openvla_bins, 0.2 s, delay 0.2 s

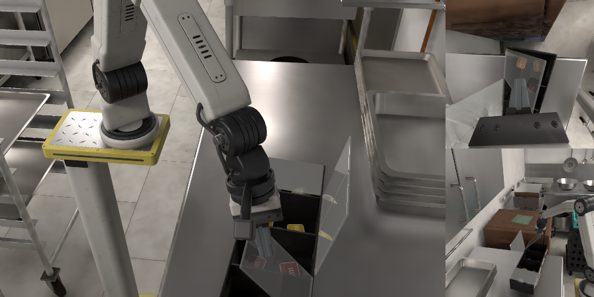R 64 148 665, 22 91 36, -98 19 12, 0. Camera 1640, -1 -77 -63

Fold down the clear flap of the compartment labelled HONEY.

116 147 147 129 132 130 2
